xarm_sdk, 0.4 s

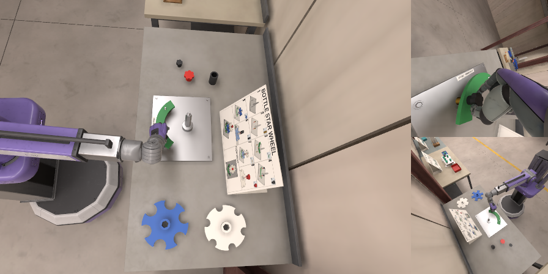R 658 29 84, 36 9 -93, -24 97 0, 7, tips 14 27 122, 15 67 123, 7 32 74, -8 28 67, -16 31 58. Base. Camera 702 -308 1054, 14 31 -94, 99 -9 12
arm.set_servo_cartesian([658.3, 28.9, 83.9, -180.0, 22.0, -165.8])
arm.set_gripper_position(67)
arm.move_thumb(14.5, 27.0, 121.7)
arm.move_index(15.3, 66.5, 122.8)
arm.move_middle(6.9, 32.0, 74.3)
arm.move_ring(-8.1, 28.2, 67.2)
arm.move_little(-16.4, 30.9, 57.5)
base.move(0.0, 0.0, 0.0)

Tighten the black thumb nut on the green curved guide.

arm.set_servo_cartesian([658.8, 28.3, 84.1, -179.9, 22.4, -179.4])
arm.set_gripper_position(0)
arm.move_thumb(19.5, 60.7, 106.4)
arm.move_index(22.0, 29.2, 107.3)
arm.move_middle(6.9, 32.0, 71.3)
arm.move_ring(-8.1, 28.2, 64.2)
arm.move_little(-15.6, 31.1, 57.9)
base.move(0.1, -0.1, 0.0)
